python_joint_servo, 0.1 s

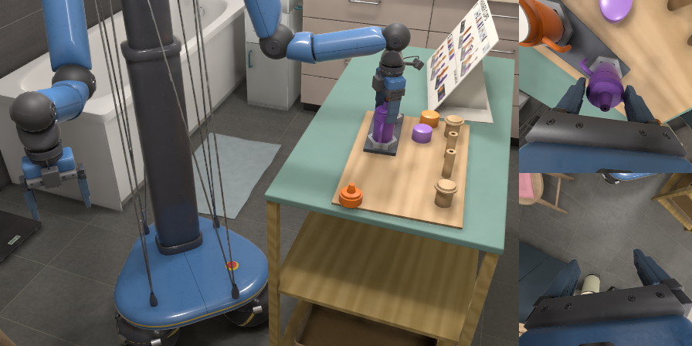R joints 16 12 102 0 -114 -16, 481 -332 181, 0 0 -100, 0 100 0, 94. L joints 55 11 92 0 -103 -153, 325 562 121, 0 0 -100, 99 -15 0, 67. Torso joints 815. Base. Camera 1465 -259 886, -76 29 -58, 37 93 -2
right.servo_j([0.284, 0.209, 1.772, 0.000, -1.981, -0.283])
right.gripper.move(0.094)
left.servo_j([0.955, 0.196, 1.599, -0.001, -1.798, -2.672])
left.gripper.move(0.067)
torso.move(0.815)
base.move(0.000, 0.000, 0.000)

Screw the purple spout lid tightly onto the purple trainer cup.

left.servo_j([0.956, 0.196, 1.598, 0.000, -1.798, -2.202])
